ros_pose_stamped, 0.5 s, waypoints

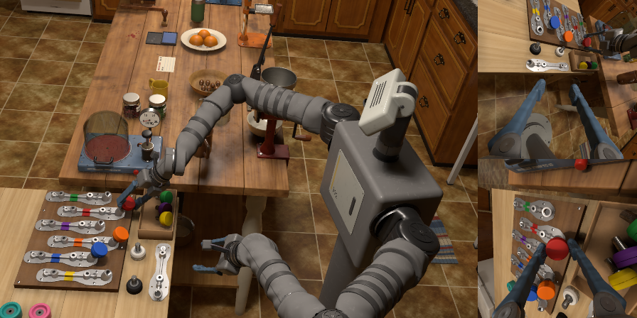R 669 -332 18, 57 -18 -81, -82 -22 -53, 46. L 484 10 122, 40 -58 -70, -45 -80 40, 53. Camera 712 994 1346, -22 -73 -65, -97 21 9
right_pose: {position: {x: 0.6692, y: -0.3323, z: 0.0183}, orientation: {x: -0.726, y: 0.613, z: -0.287, w: 0.122}}
right_gripper: {position: 0.0460}
left_pose: {position: {x: 0.4844, y: 0.0099, z: 0.1218}, orientation: {x: 0.908, y: -0.166, z: 0.273, w: 0.272}}
left_gripper: {position: 0.0535}

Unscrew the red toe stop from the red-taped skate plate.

right_pose: {position: {x: 0.6684, y: -0.3331, z: 0.0221}, orientation: {x: -0.942, y: 0.049, z: -0.329, w: -0.044}}
right_gripper: {position: 0.0365}
left_pose: {position: {x: 0.4844, y: 0.0100, z: 0.1218}, orientation: {x: 0.908, y: -0.166, z: 0.273, w: 0.272}}
